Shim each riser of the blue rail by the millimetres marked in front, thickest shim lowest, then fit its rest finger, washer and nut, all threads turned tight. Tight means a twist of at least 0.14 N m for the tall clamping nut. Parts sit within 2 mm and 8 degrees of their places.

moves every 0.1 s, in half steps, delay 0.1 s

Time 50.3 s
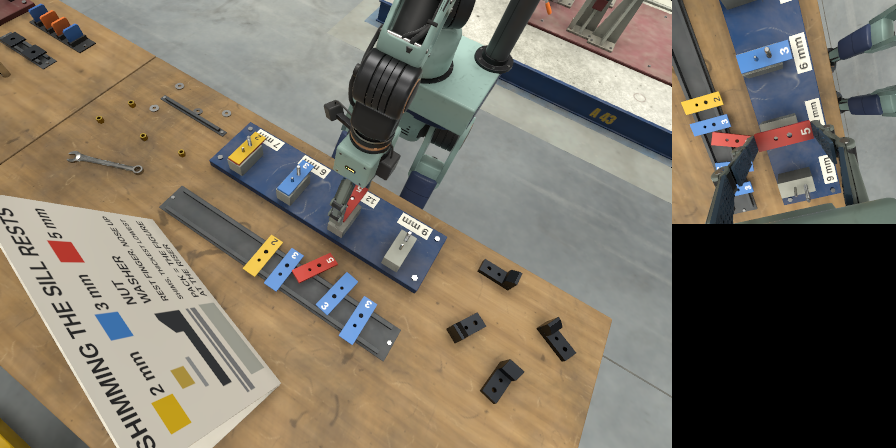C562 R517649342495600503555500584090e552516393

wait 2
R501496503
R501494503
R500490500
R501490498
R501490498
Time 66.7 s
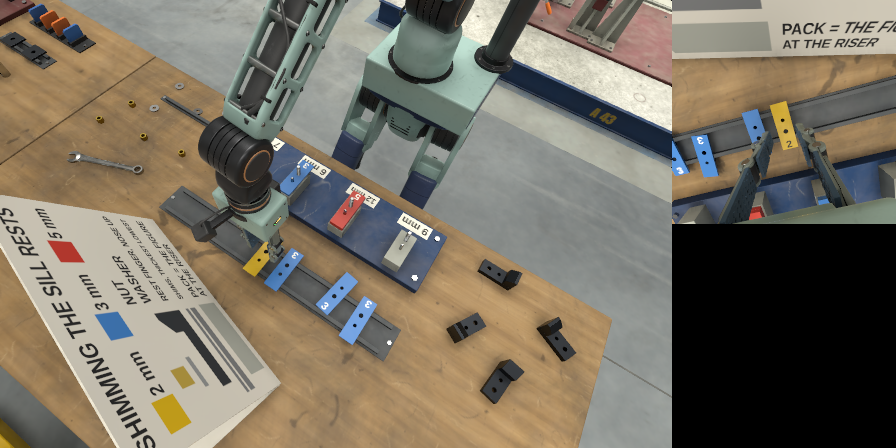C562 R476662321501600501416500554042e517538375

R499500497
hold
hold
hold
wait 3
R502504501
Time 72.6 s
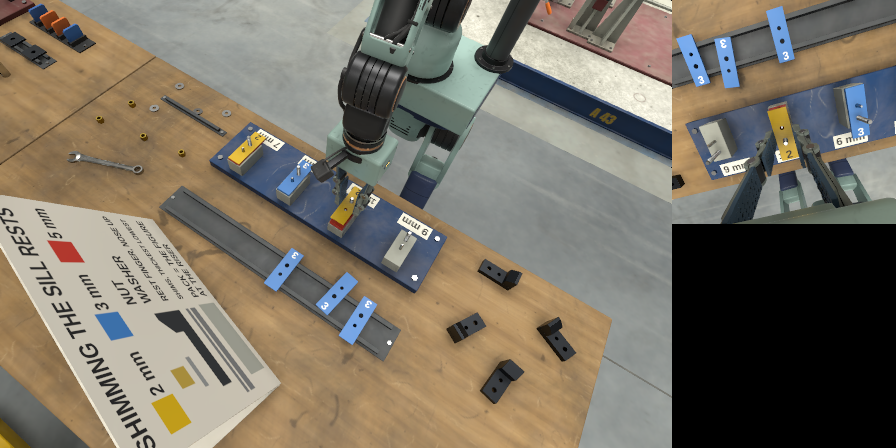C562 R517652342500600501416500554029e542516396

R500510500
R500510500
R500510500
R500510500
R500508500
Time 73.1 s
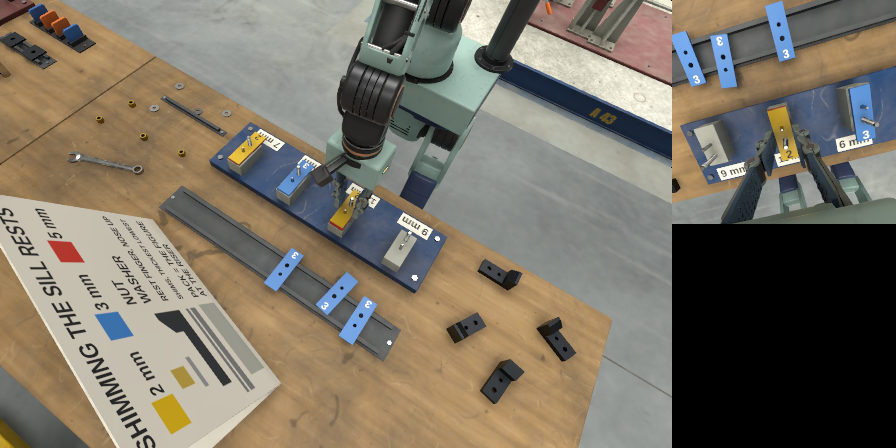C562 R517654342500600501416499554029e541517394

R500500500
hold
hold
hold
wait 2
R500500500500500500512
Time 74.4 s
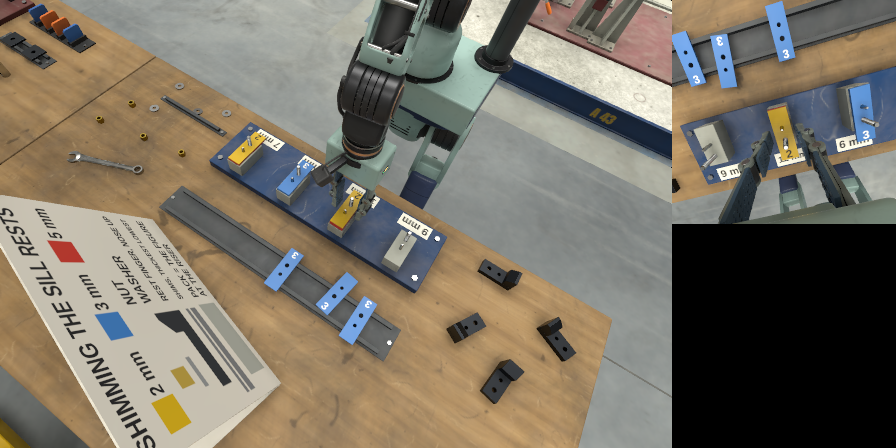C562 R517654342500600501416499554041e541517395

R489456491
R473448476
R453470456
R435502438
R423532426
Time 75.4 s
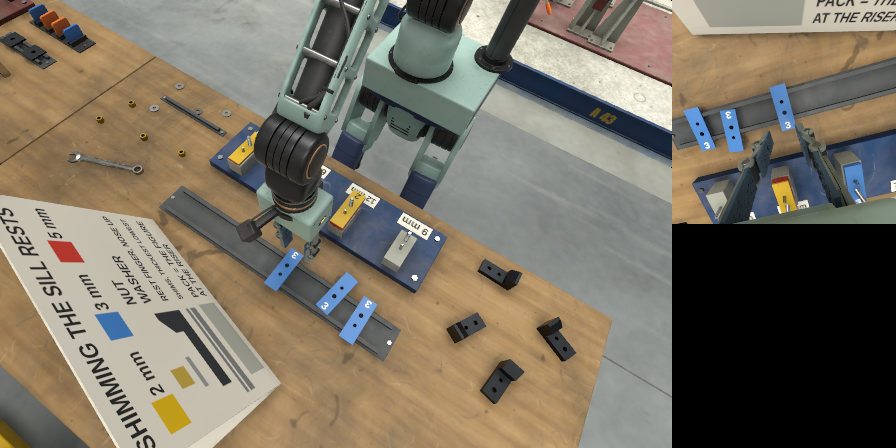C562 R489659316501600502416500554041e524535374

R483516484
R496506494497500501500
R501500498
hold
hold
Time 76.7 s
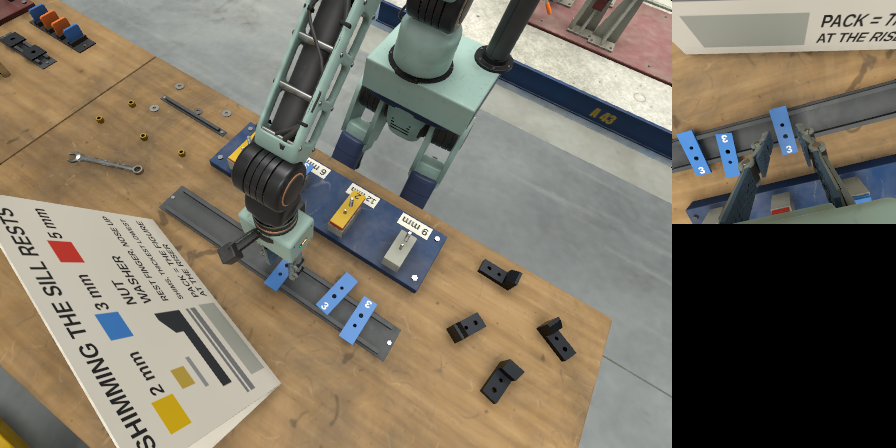C562 R486663313500600501416500554041e522538372

R502508501
R502508501
R500510500
R498510499
R500508500
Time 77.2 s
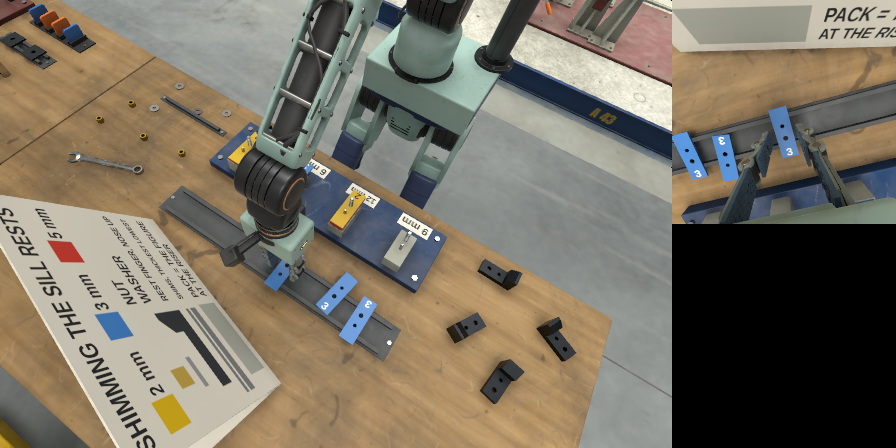C562 R486665313500600501416500554041e522539371

R500506500
R500504500
hold
R500500500500500500483
hold
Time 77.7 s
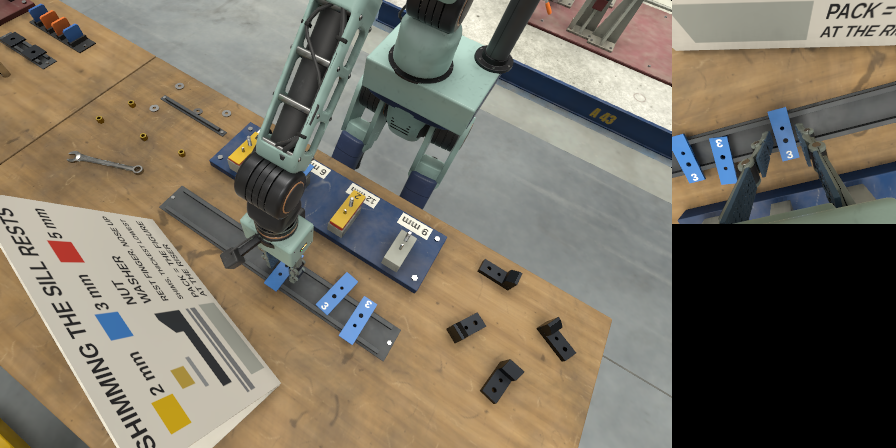C562 R486667313500600501416500554041e522539370

hold
hold
hold
hold
R502490501
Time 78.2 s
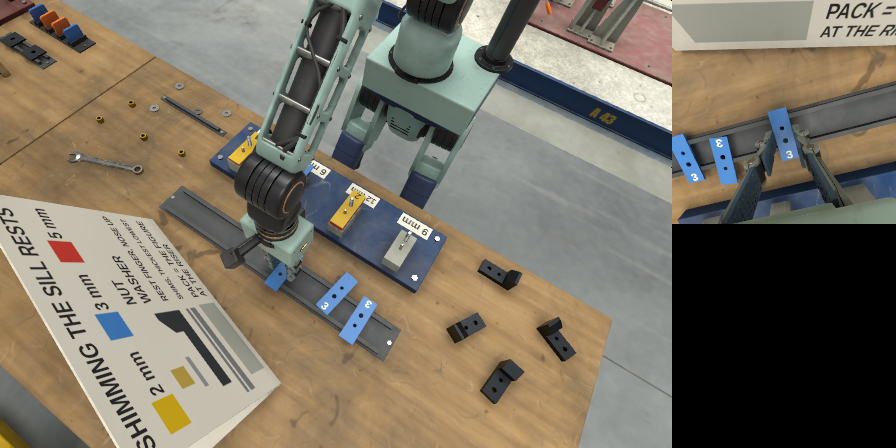C562 R486667313500600501416500554029e522539370

R508478501
R528460505
R554446510
R583440515
R604442522
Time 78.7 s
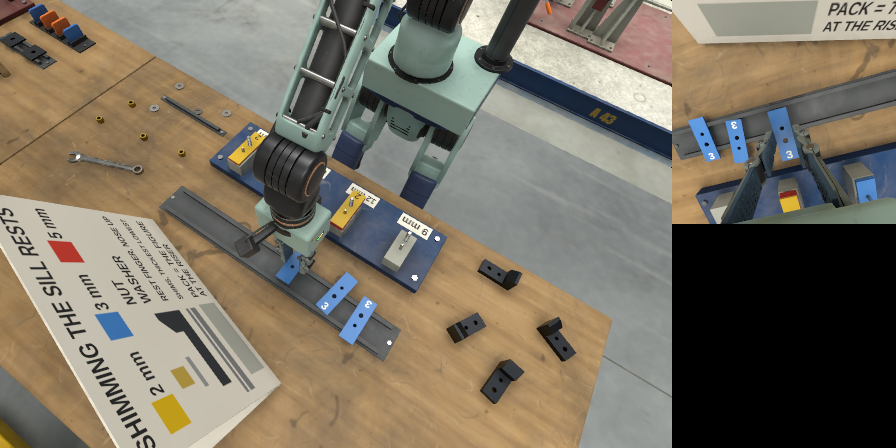C562 R497655315500600500416500554029e530530377

R614450524
R618454524
R622462524
R622470524
R613486522
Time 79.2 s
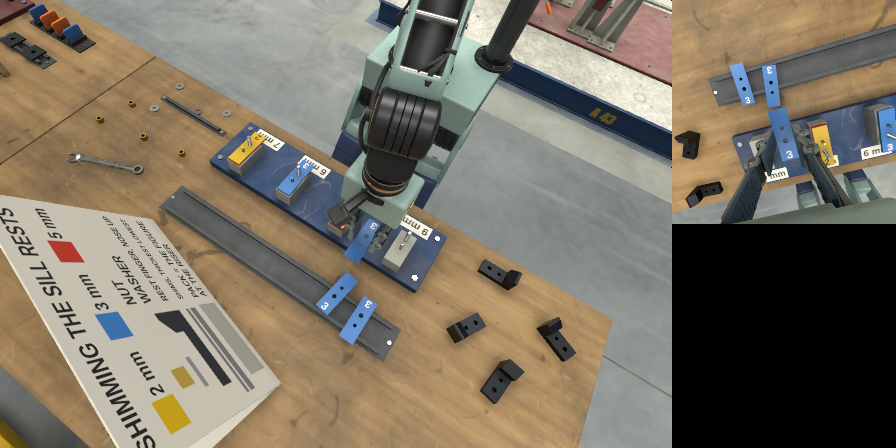C562 R529644322499600500416499554029e546519389

R594502518
R563512511
R532514507
R510510502
hold
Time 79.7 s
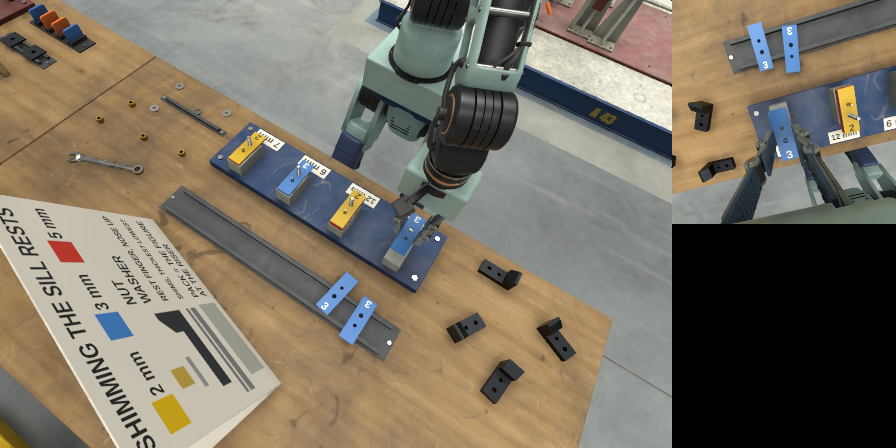C562 R544646325500600501416499554029e551517390

R500500500
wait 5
R500502500
R500506500
R500508500
R500510500
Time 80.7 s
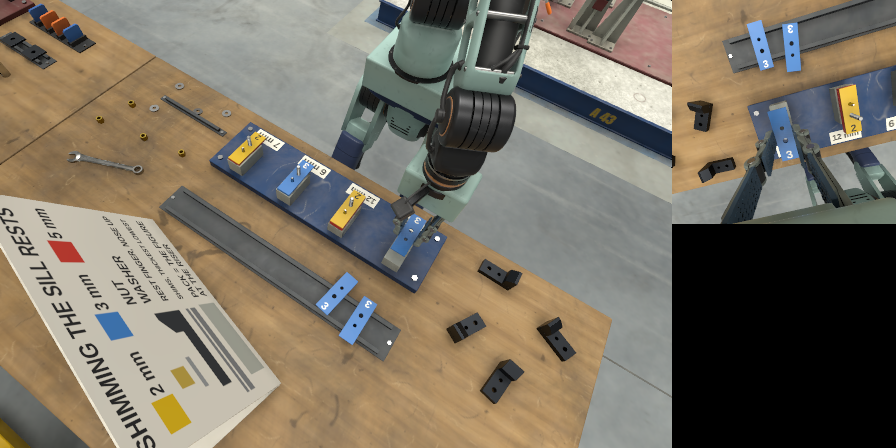C562 R544647324500600501416500554029e551518390

R500510500
R500510500
R500510500
R500512500
R500510500
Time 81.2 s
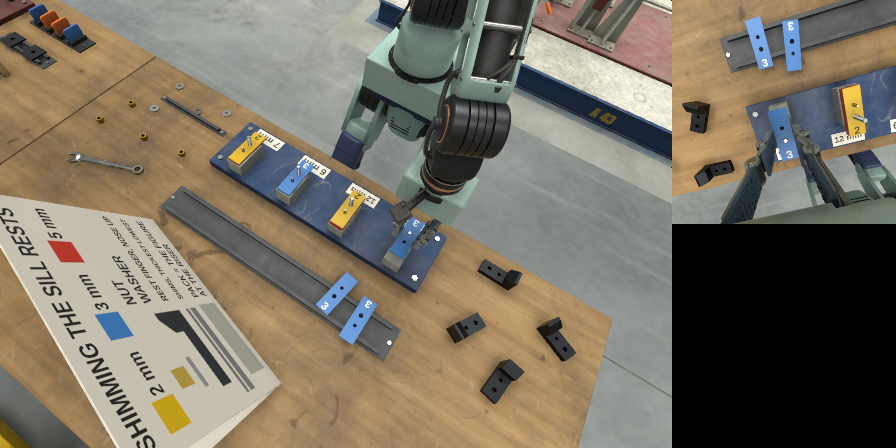C562 R544650324500600501416500554029e551519388

R500510500
R500510500
R500510500
R500510500
R500510500
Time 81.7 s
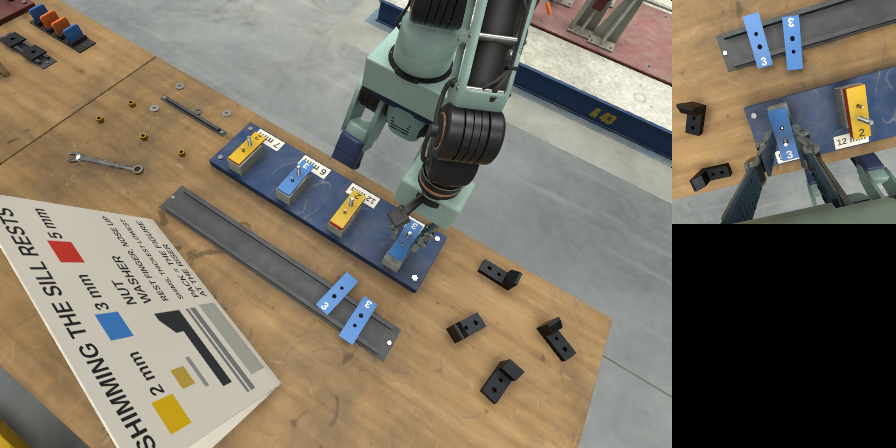C562 R544653324500600501416500554029e550520386

R500510500
R500510500
R500510500
R500510500
R500510500
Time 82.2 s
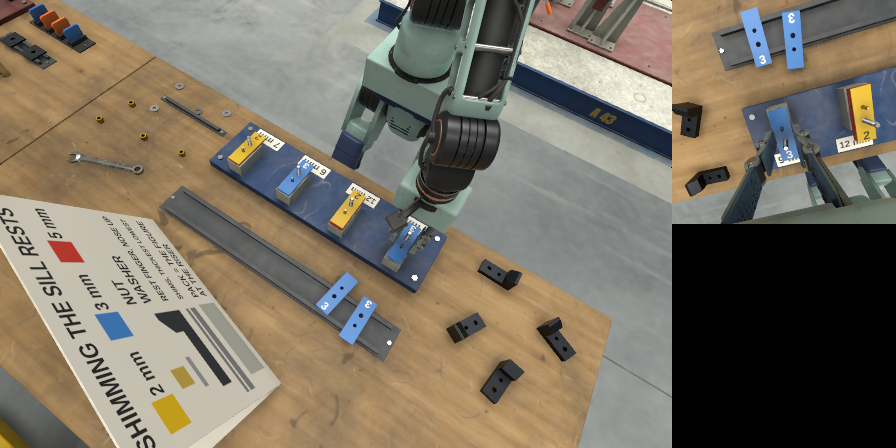C562 R544655325500600501416500554029e550521384

R500510500
R500510500
R500500500
hold
hold
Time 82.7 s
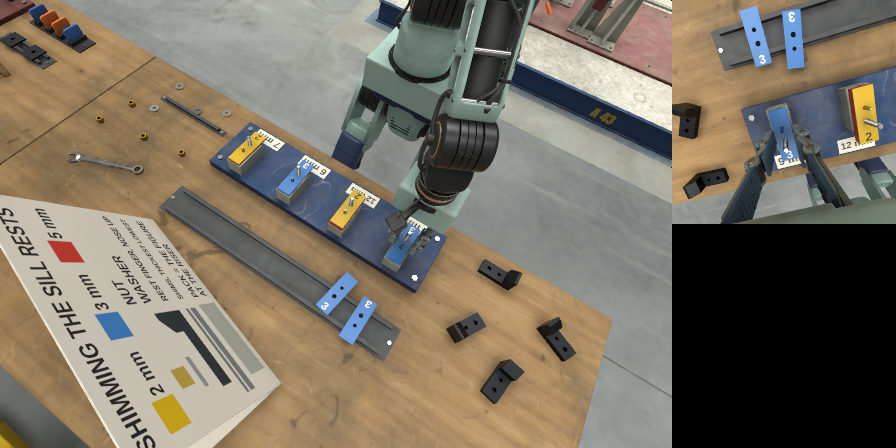C562 R544656324500600501416500554029e550521384

hold
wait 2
R500500500502500501512
hold
R500500500500500500500
hold
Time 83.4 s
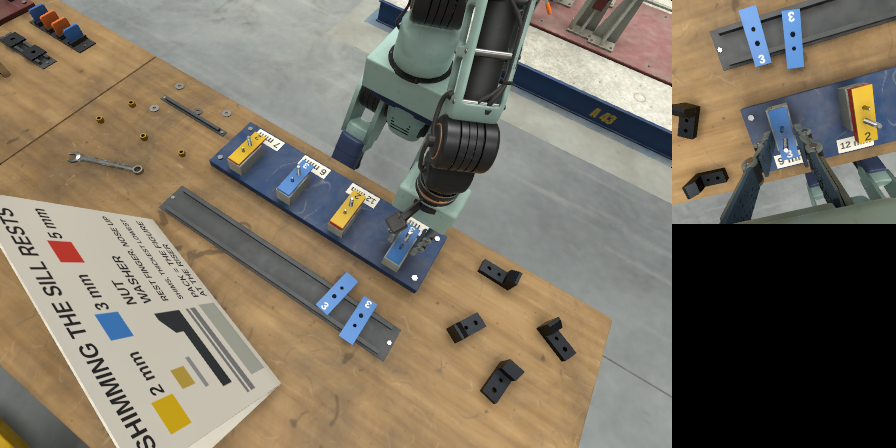C562 R544656324500600502416499554041e550521383

R500496500
R500482500
R498464495
R488446482
R477450462
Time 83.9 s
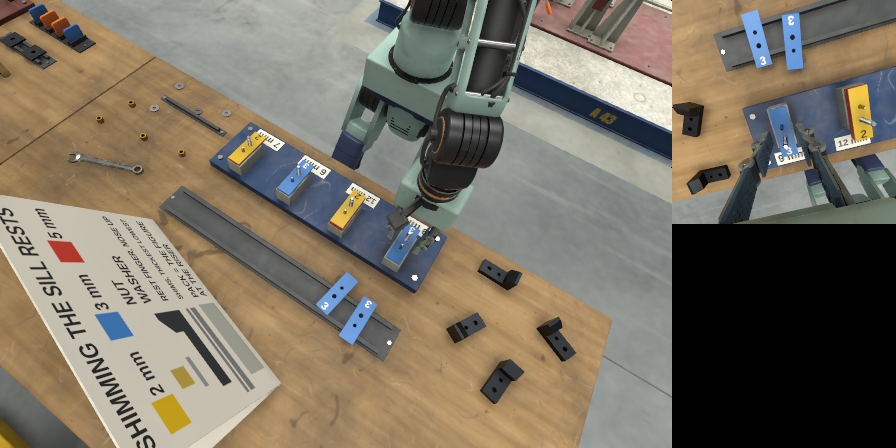C562 R544651324500600501416499554041e550519387

R461480438
R450514418
R443542409
R442554406
R444558411
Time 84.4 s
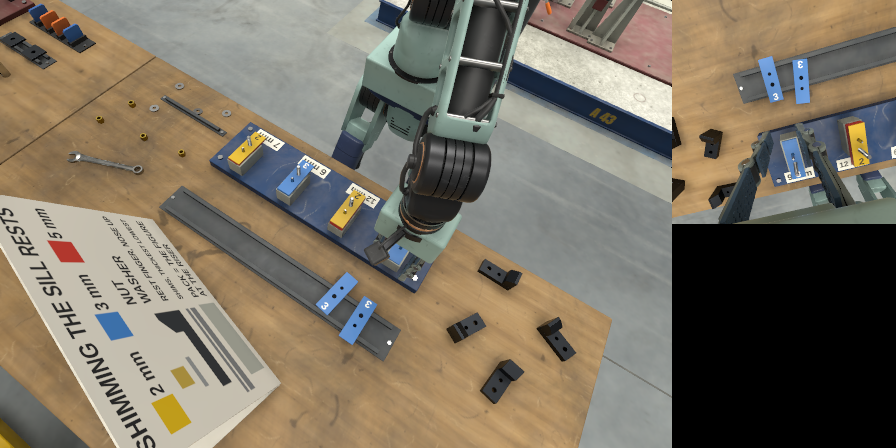C562 R532651304500600502416499555041e544531371

R452552423
R466538447
R481524468
R493510486
hold
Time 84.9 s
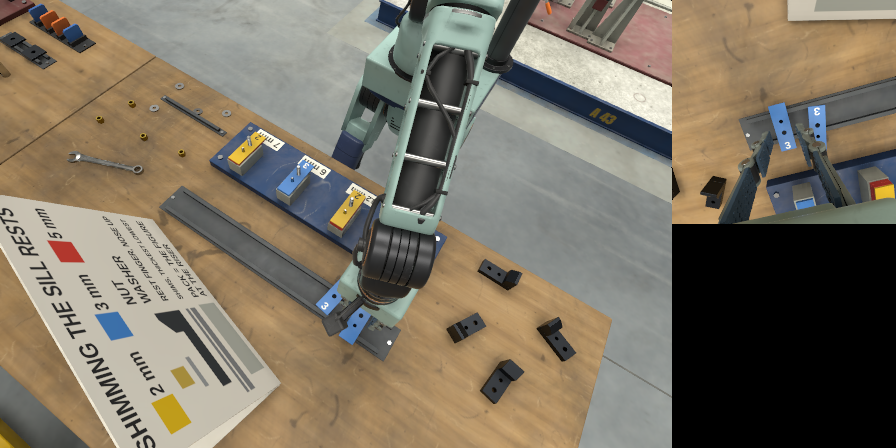C562 R522662289500600502416499555041e539543360

hold
hold
hold
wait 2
R500502500
R500506500
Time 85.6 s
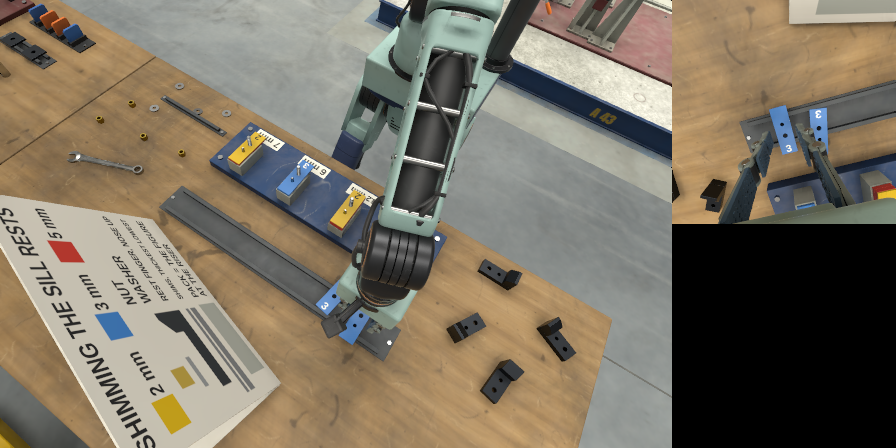C562 R522662289500600501416499555041e539542360

R500508500
R500510500
R500510500
R500510500
R500510500
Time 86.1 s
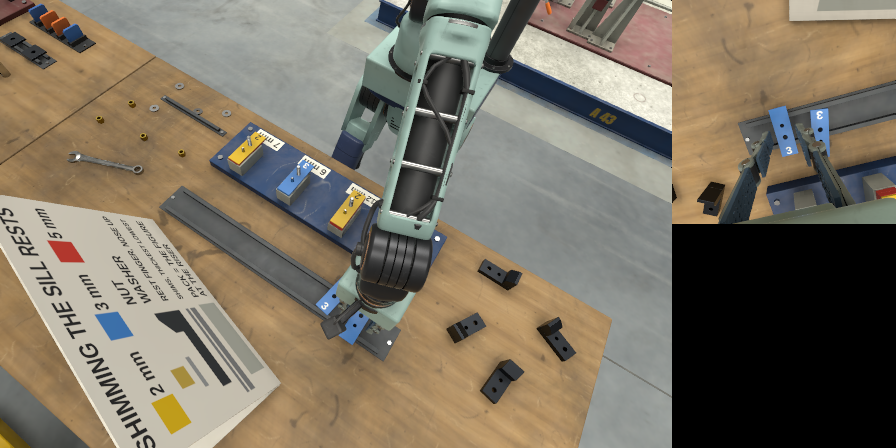C562 R522664289500600501416499555041e539544359

R500510500
R500508500
R500506500
R500506500
hold
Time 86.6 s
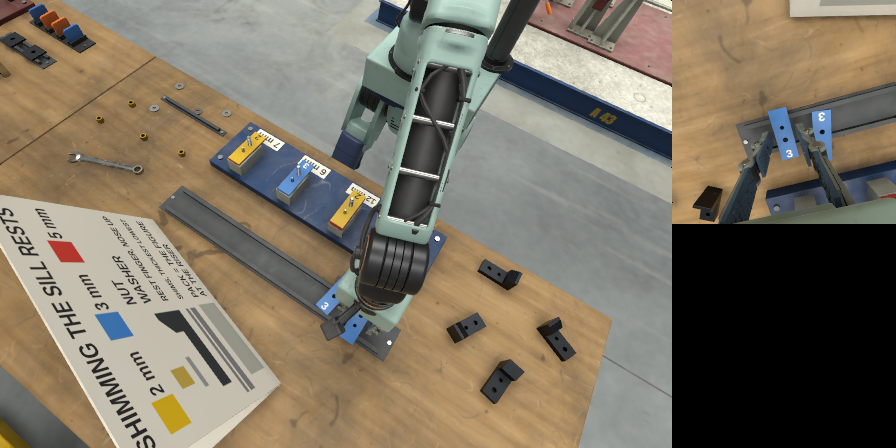C562 R522666289500600501416499555041e538545358

hold
R500500500498502499483
hold
R500500500500500500500
hold
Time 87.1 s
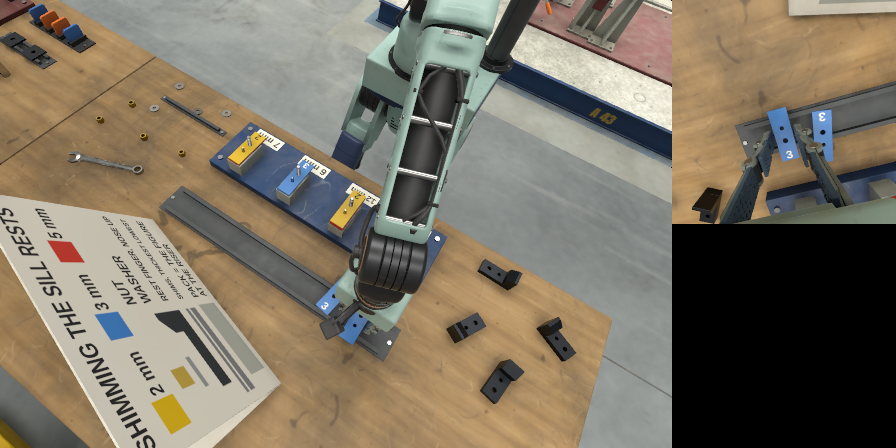C562 R522667289500600501417500555030e538544359

hold
hold
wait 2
R500490500
R502478505
R513458521
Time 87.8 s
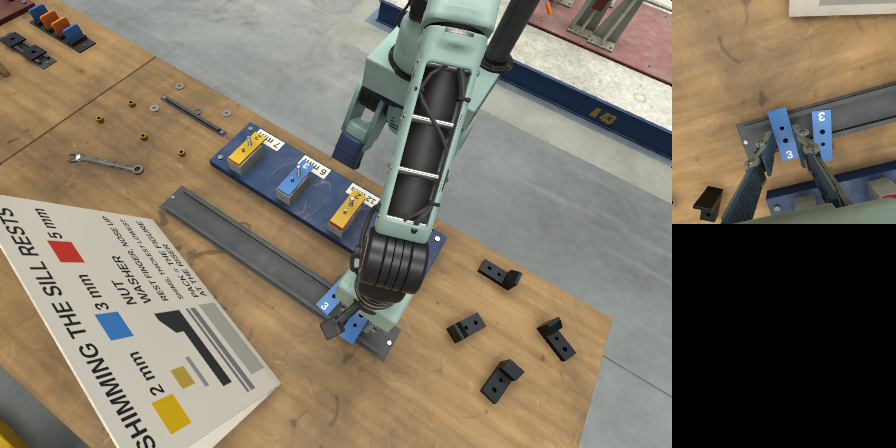C562 R522665290500600501416500555029e539543360

R526442541
R542432565
R552434583
R559438592
R558448594
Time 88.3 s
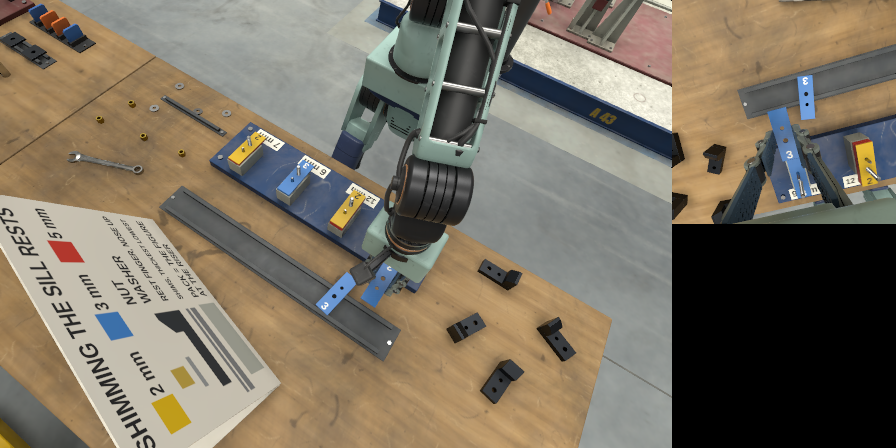C562 R534648307500600500416500555029e546525378

R556468589
R546492576
R531508550
R515514526
R506510511
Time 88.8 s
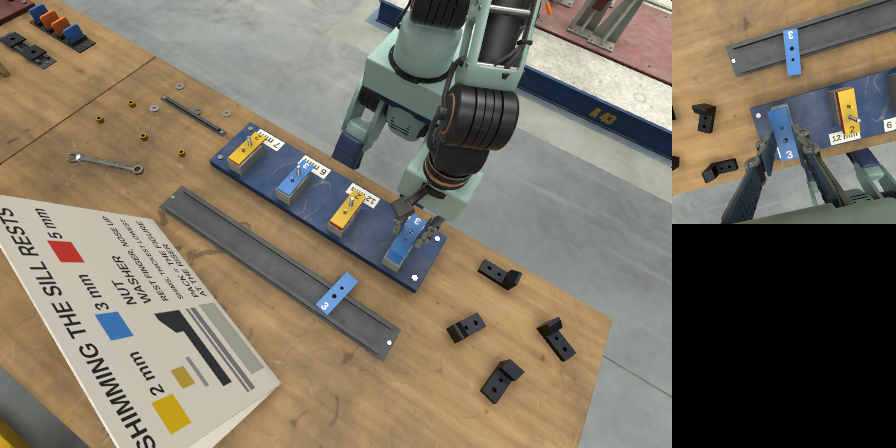C562 R544645324500600501416499555029e551517391

hold
hold
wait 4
R500502500
R500506500498498499500
R500510500497498501500
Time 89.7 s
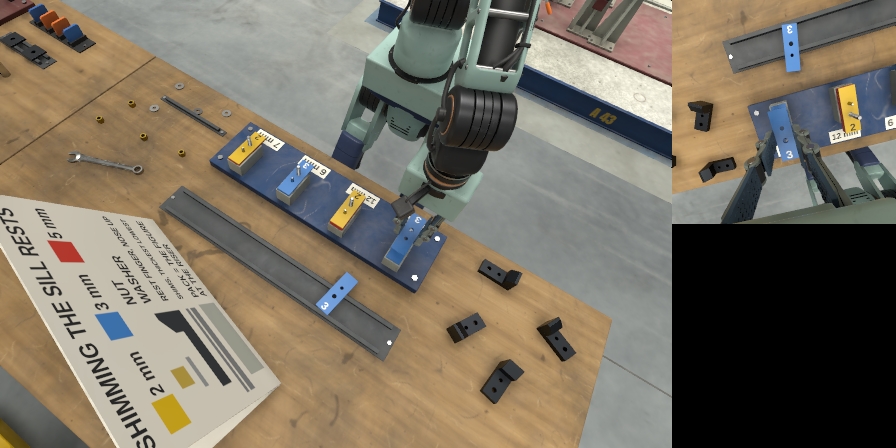C562 R544646325500600501416500555029e551517390

R500510500
R500510500
R500510500
R500512500
R500512500
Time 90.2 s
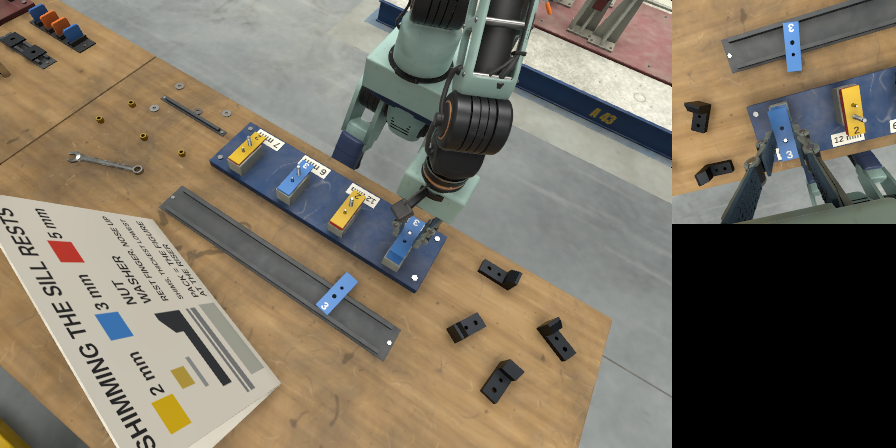C562 R544649325500600500416500554029e551518389

R500512500
R500510500
R500510500
R500510500
R500512500
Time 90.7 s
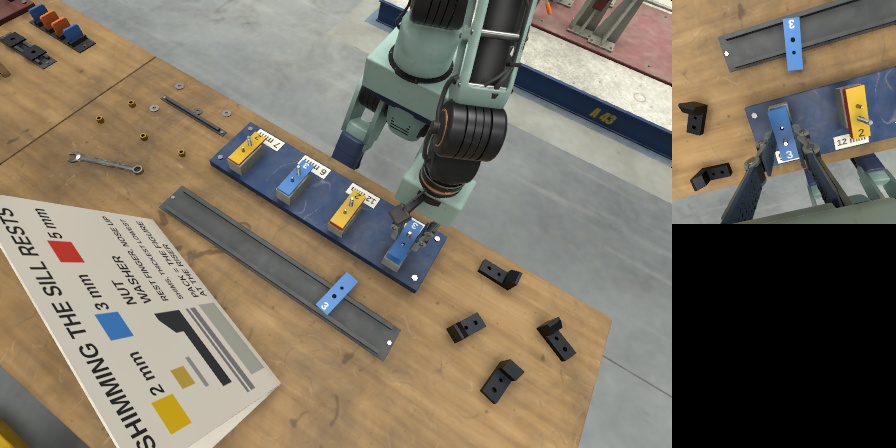C562 R544652325500600500416500554029e551519387

R500512500
R499512502
R499510502
R500510500
R500510500
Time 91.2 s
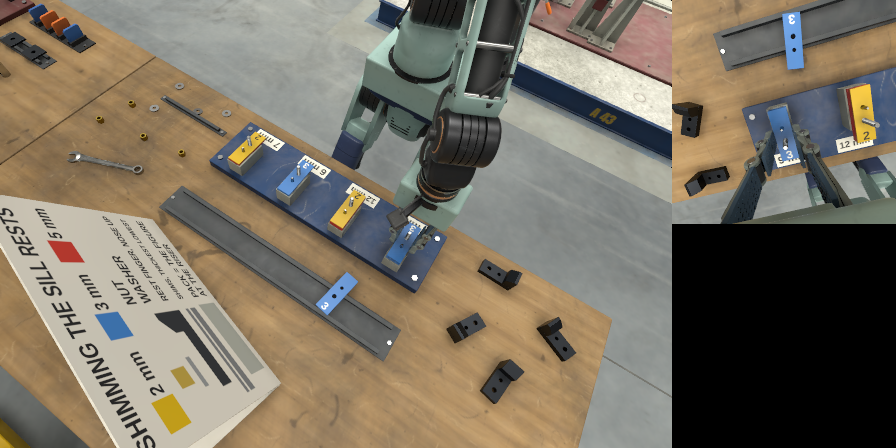C562 R544655325500600500416500554029e550520385

R500500500
hold
hold
hold
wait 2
R500500500500500500512
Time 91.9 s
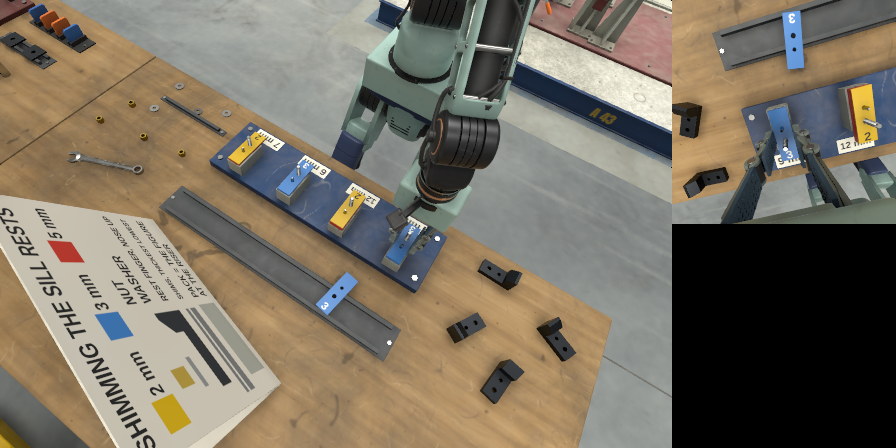C562 R544656325500600500416500554029e550520385

hold
hold
hold
hold
R500490500
R500476500
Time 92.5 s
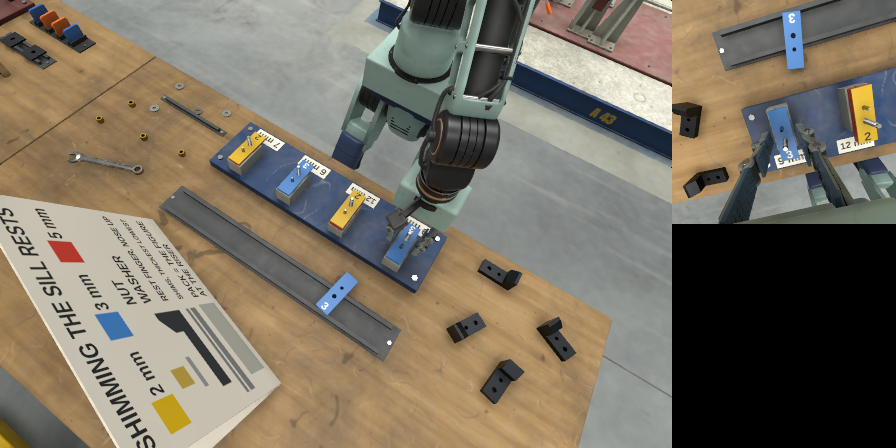C562 R544655325500600500416500554041e550520385

R498458499500494500500
R493444495500486500500
R485448489500470500500
R478468484500452500500
R474490480502440501500
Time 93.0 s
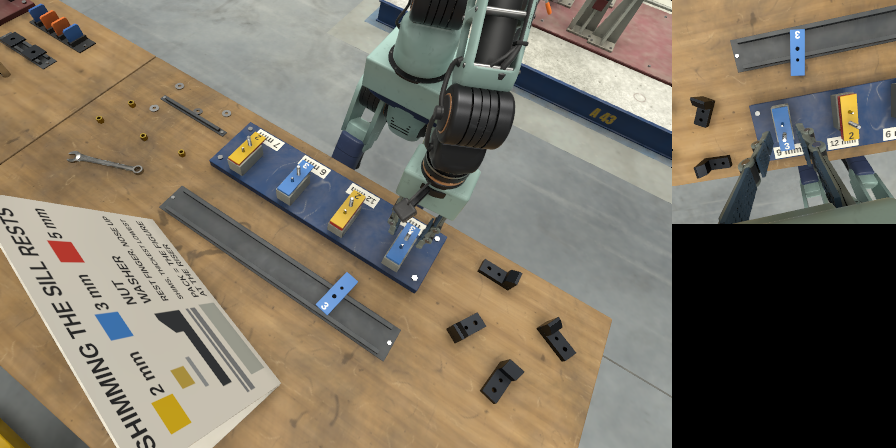C562 R542644323500600499408500539041e549517391

R471500477502434501500
R469506476500430500500
R470512479500430500500
R472516479500430500500
R473518478499430502500
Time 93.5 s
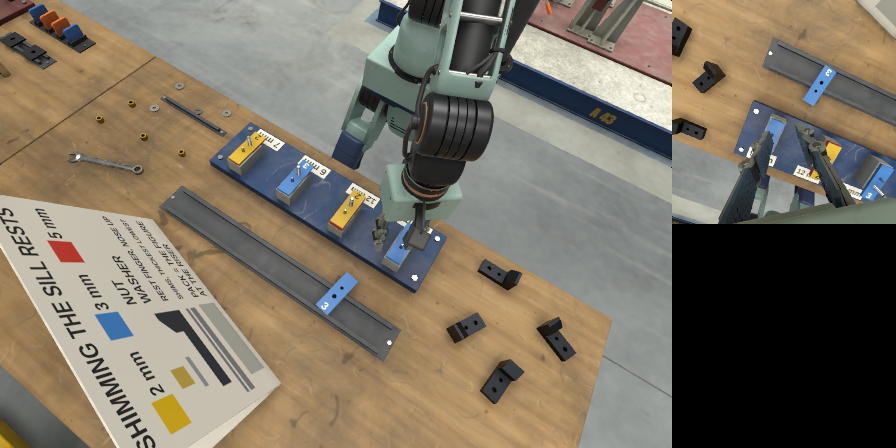C562 R534645317500600500403500478041e542521386

R470518479499430502500
R472518479500430500500
R472518479500430500500
R472518479499430502500
R473518478499430502500
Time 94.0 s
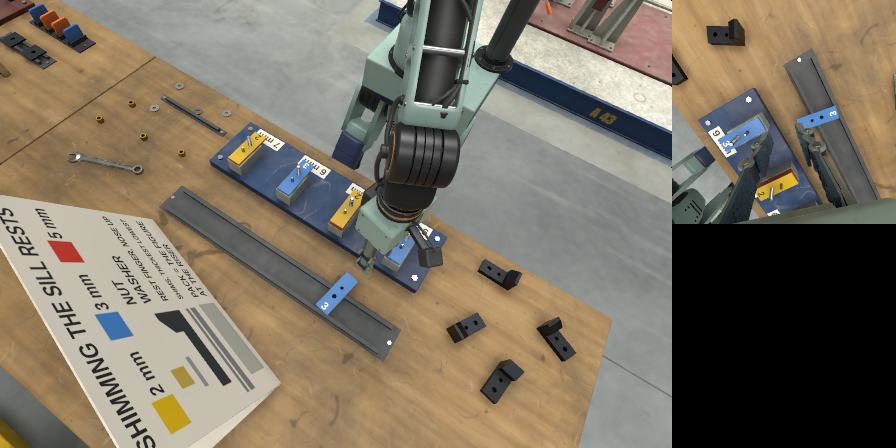C562 R526650311500600500437500423041e533526381

R472518479500430500500
R472518479500430500500
R472518479498430499500
R473518478498430499500
R472518479500430500500
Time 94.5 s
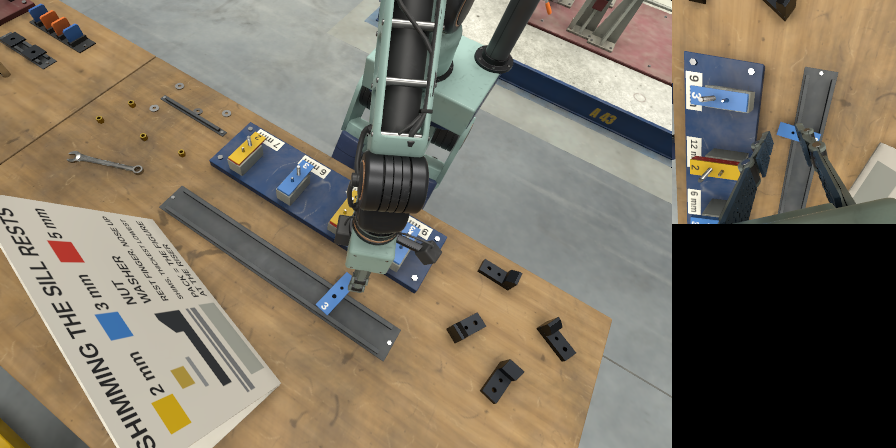C562 R519655306501600500497500400041e523533377

R472518479499430502500
R472518479499432502500
R474518480498432499500
R475518481498438499500
R480516485500452500500
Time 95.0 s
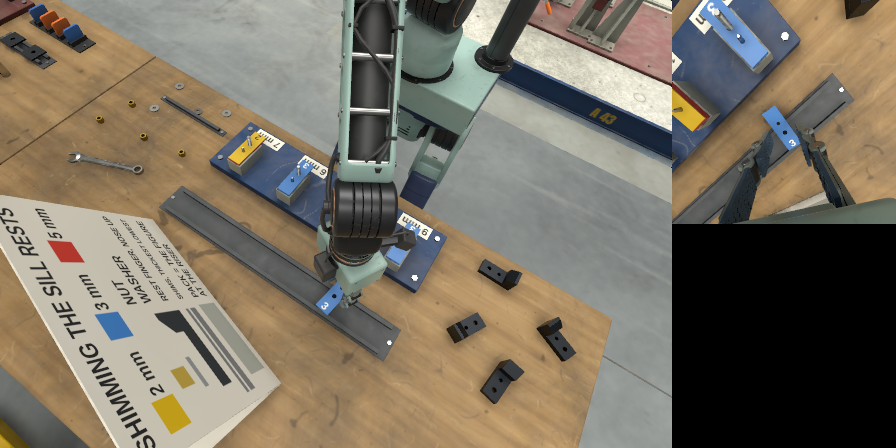C562 R512660300501600500558500419041e513542374

R487512490500468500500
R493508495500482500500
hold
hold
hold
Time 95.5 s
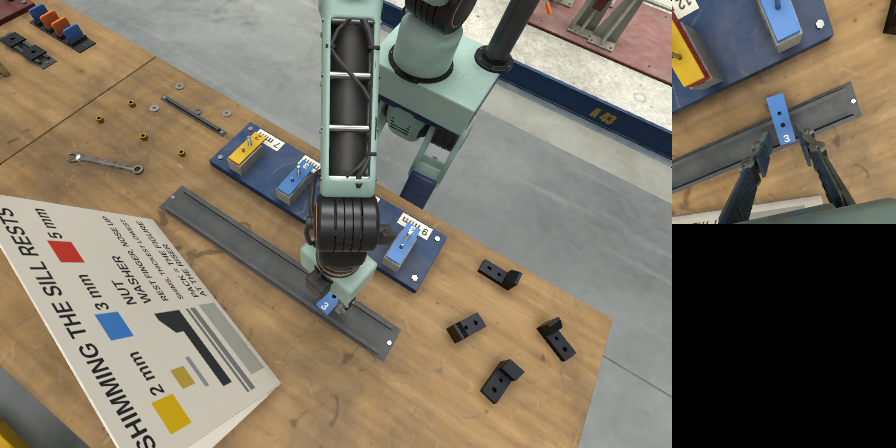C562 R509662298501600500574500433041e511545373

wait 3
R500502500
R500504500
R500508500499500502500
R503510499
R503508499
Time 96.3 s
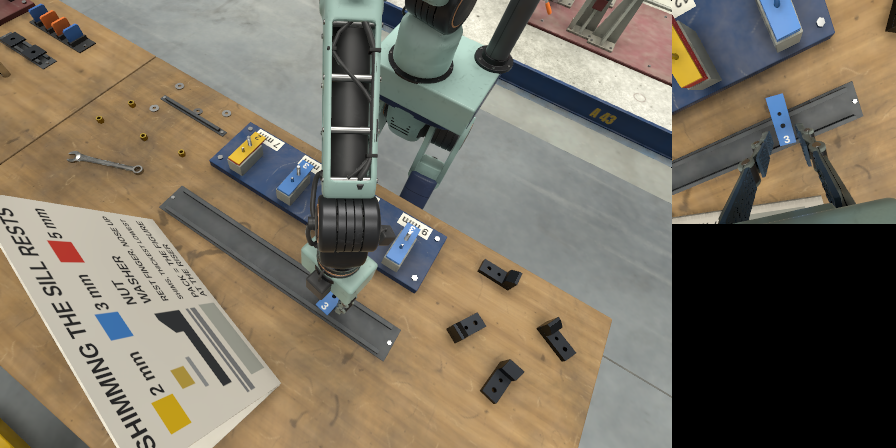C562 R509663298500600500574500433041e511545372

R500508500
R498510499
R500510500
R500508500
R500508500
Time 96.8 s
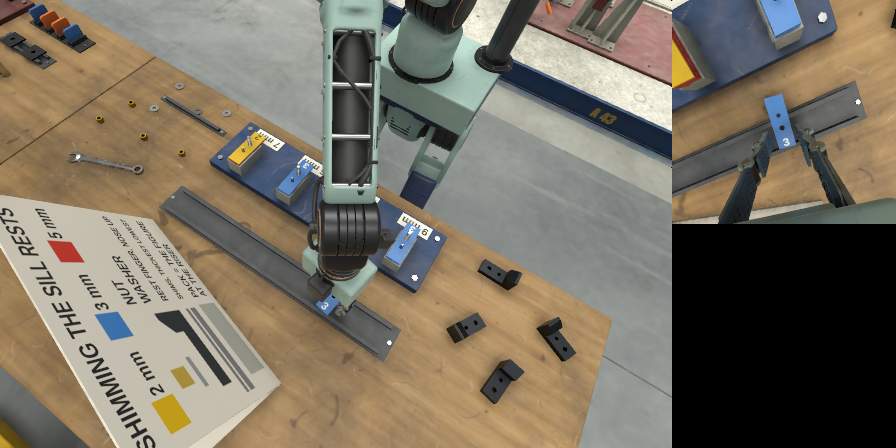C562 R509666298500600500574500433041e511546372

R500506500
R500504500
hold
R500500500500500500483
hold
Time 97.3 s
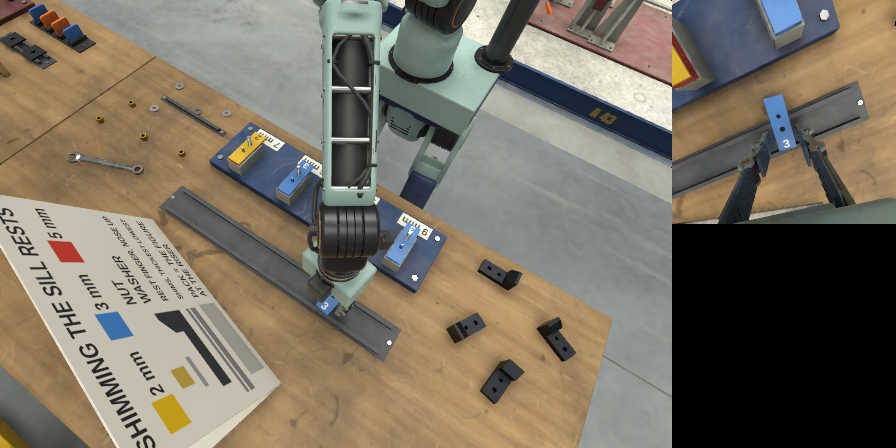C562 R509667298500600500574500433041e511547371

hold
hold
hold
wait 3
R500492500
R502482501500504500500
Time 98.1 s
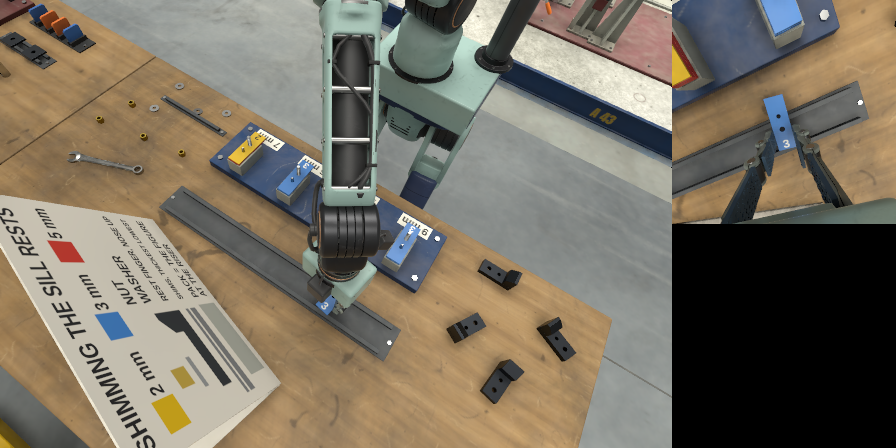C562 R509666298500600500574500433029e511546371

R507470505500516500500
R511462509500530500500
R519462517500546500500
R524466521500560500500
R526470522500566500500
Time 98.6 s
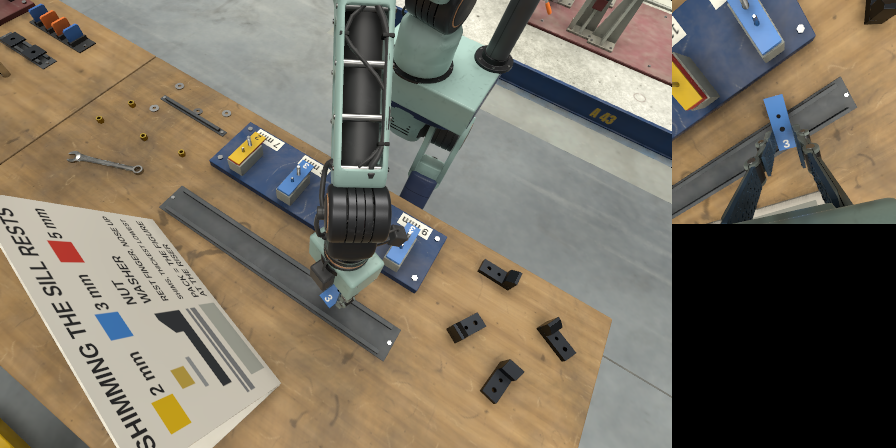C562 R512658301500600500553500415029e516538375

R528472521501568498500
R527474522501570498500
R527474522501570498500
R527474522501570498500
R527474522502568501500
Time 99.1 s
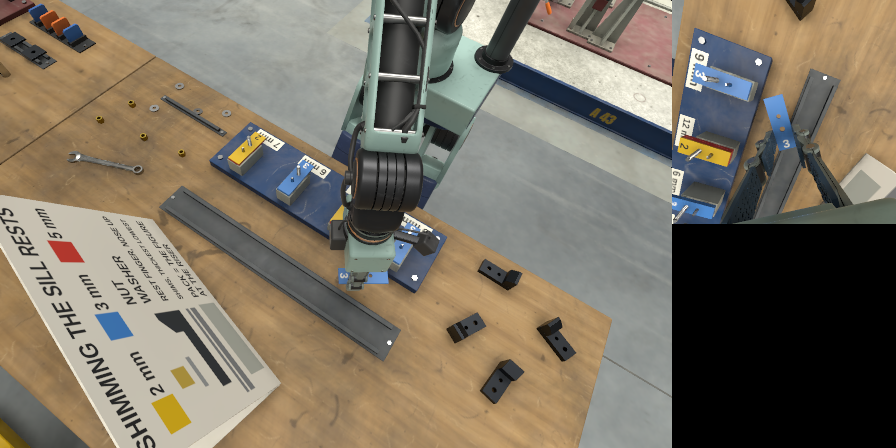C562 R520650307500600499490499400029e526529380

R529476523502570501500
R531478524501570498500
R529478523501570498500
R528480525501570498500
R532484527502570501500
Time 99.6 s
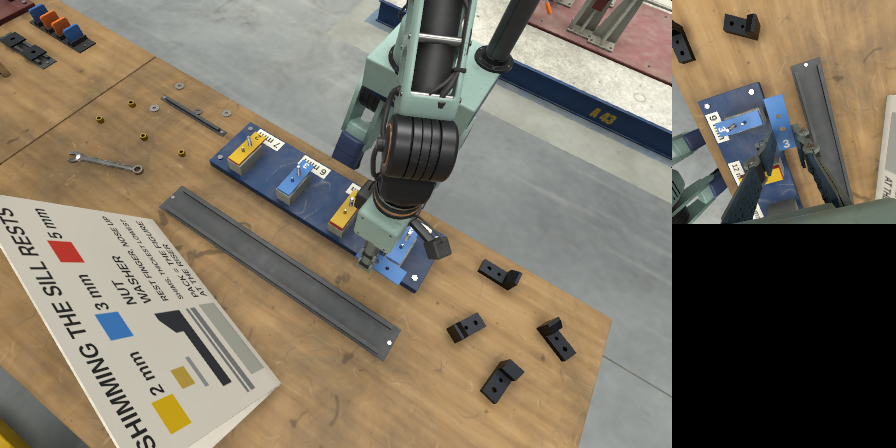C562 R528644313500600500432500427029e537522386

R532488527502570501500
R535494526500570500500
R534500527501570498500
R534500527501570498500
R534500527501570498500
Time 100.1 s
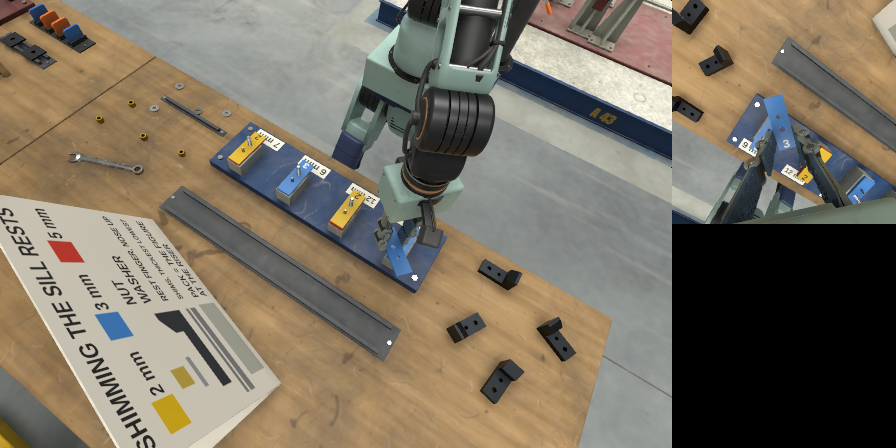C562 R537642320500600501401500484029e545518390

R534500527500570500500
R534500527500568500500
R531506524503560499500
R525512519503552499500
R516516513500534500500
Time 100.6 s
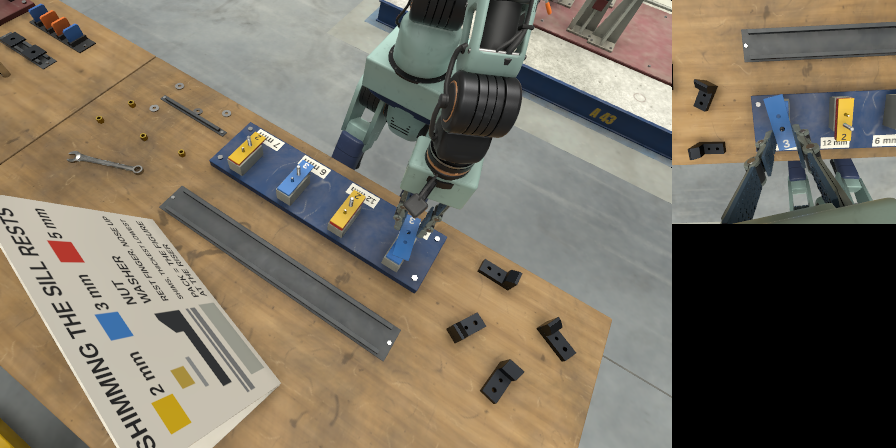C562 R545643327500600501410500544029e551516394

R508514508500516500500
R503508503500506500500
hold
hold
hold
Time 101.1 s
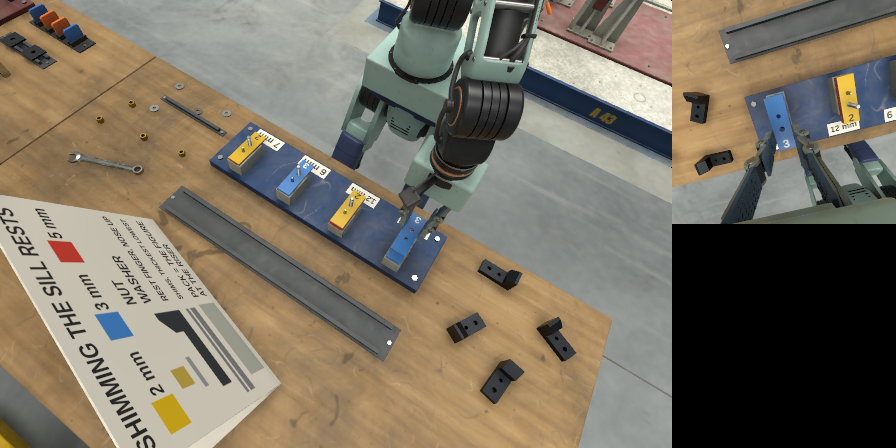C562 R547646329500600501416499554029e551516393

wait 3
R500502500
R500506500
R500508500
R500510500
R500510500
R498510499
